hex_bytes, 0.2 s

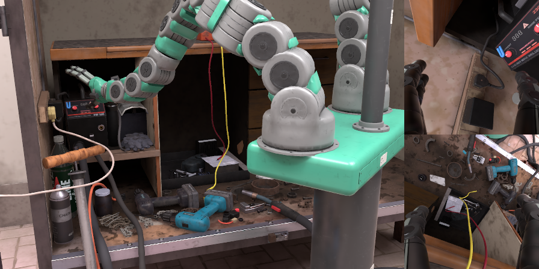R 154 137 1723, 0 100 0, -67 0 -74, 126, tips 0 -75 146, 12 74 147, -12 74 147. L -435 266 1579, -78 4 63, 26 93 26, 126, tips 0 75 145, 12 -74 147, -12 -74 147. Camera 1164, 0 27 96, 100 2 0

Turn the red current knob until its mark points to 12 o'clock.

8008008008008008000008008008008008008008008008007FB80A8508E180286B000800800800800800800800800800
